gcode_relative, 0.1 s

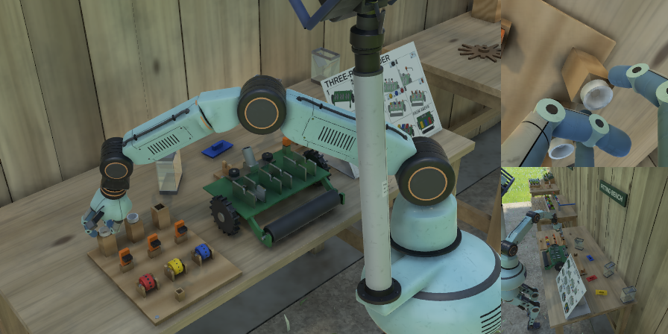R 500 510 67, 29 9 -95, 96 -2 29, 46, tips 0 29 102, 28 16 147, -28 16 147. Base. Camera -697 1004 1054, 66 -52 -55, -64 -77 -4

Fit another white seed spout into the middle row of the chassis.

G91 G1 X0.0 Y0.0 Z0.0 A0.0 B0.0 C0.0 S42.3
M100 (index) -3.8 -2.0 1.0
M100 (middle) 3.8 -1.6 0.4
